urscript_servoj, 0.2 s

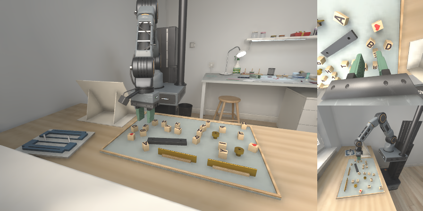R joints -18 37 101 0 42 25, 508 141 78, 0 0 -100, -13 -99 0, 33. Torso joints 458. Base. Camera 996 361 312, -89 -31 -33, -32 95 -1
servoj([-0.3057, 0.6418, 1.7635, -0.0068, 0.7333, 0.4398])
rq_move(166)
set_torso([0.458])
set_base([0.000, 0.000, 0.0000])

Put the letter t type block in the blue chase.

servoj([-0.4233, 0.6493, 1.7526, -0.0081, 0.7374, 0.6067])
set_base([0.000, 0.000, -0.0005])
